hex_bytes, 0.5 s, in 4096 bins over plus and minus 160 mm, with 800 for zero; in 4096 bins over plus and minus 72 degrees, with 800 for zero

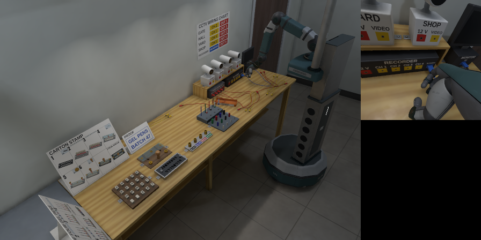R 543 1175 2209, -35 89 -30, -16 26 95, 15, tips 17 26 106, 17 68 107, 6 43 74. Base. Camera 1243, -4 59 81, 100 6 0

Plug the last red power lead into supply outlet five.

3F5AE35847236065D6D74800800800800800800800800800800800800
